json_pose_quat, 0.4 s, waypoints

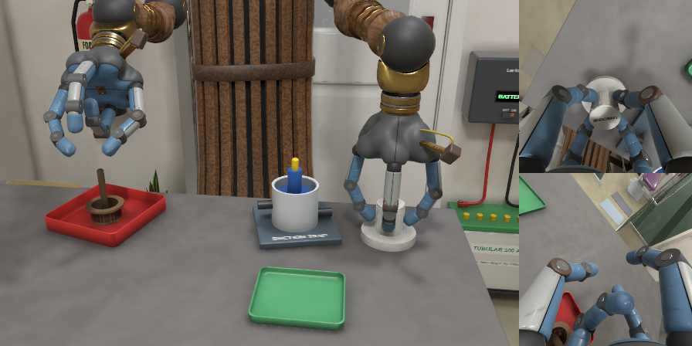R 717 -313 191, 81 -9 -59, -11 -99 0, 39, tips 0 -30 179, 59 0 179, 0 29 178, 26 0 114. L 721 166 48, 0 0 -100, 94 -34 0, 42, tips 0 30 180, 32 0 179, -1 -31 180, -31 0 179. Camera 1486 -118 470, -91 8 -40, 9 100 -1
{"right": {"position": [0.717, -0.313, 0.191], "rotation": [0.023, 0.889, -0.051, 0.454], "gripper": 0.039, "thumb": [0.000, -0.030, 0.179], "index": [0.059, 0.000, 0.179], "middle": [0.000, 0.029, 0.178], "ring": [0.026, 0.000, 0.114]}, "left": {"position": [0.721, 0.166, 0.048], "rotation": [0.001, 0.820, 0.573, 0.001], "gripper": 0.042, "thumb": [0.000, 0.030, 0.180], "index": [0.032, 0.000, 0.179], "middle": [-0.001, -0.031, 0.180], "ring": [-0.031, 0.000, 0.179]}}

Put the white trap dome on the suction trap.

{"left": {"gripper": 0.024, "thumb": [0.000, 0.004, 0.166], "index": [-0.001, 0.000, 0.160], "middle": [0.000, 0.004, 0.159], "ring": [0.002, 0.000, 0.160]}}
